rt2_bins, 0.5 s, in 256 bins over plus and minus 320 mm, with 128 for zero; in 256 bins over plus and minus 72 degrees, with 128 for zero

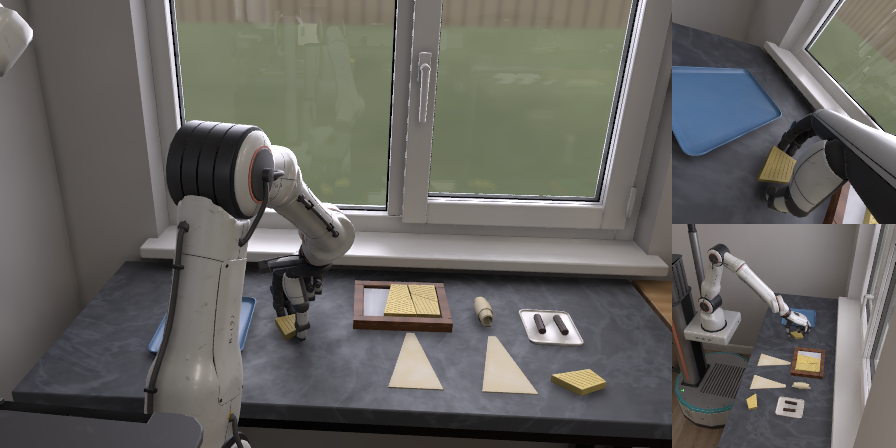R 621 -11 21, 0 0 -100, 87 50 0, 68, tips 21 22 176, 34 111 178, 9 111 178, -14 57 94, -30 55 85. Base. Camera -429 -220 696, 91 10 -39, 12 -99 1

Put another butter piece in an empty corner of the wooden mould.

0 128 128 130 128 128 128 155 128 131 128 128 125 128 128 124 128 128 128 128 128 128 128 128 128 128
